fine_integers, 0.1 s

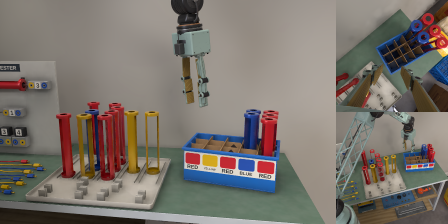R 946 48 1107, 12 1 -99, 12 -99 1, 69. Base. Camera 374 -948 1311, 41 89 -22, 91 -42 -1
94647,4771,110657,-31294,-1945,-1941,6930,0,0,0

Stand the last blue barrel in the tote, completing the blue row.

90023,7885,110757,-31215,-2504,-1522,6930,1,9,4
